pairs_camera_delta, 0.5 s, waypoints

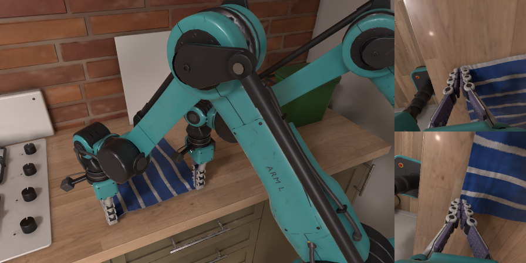R 4 159 893, -1 83 56, -50 -49 72, 1. L -232 231 781, -1 83 56, -49 -49 72, 2. Camera 649, 1 -83 -56

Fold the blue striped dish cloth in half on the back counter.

R: position x=-1 y=-19 z=-13 rotation rx=-0.1 ry=+0.0 rz=+0.0 grip=+29 | L: position x=+0 y=+1 z=+0 grip=+3
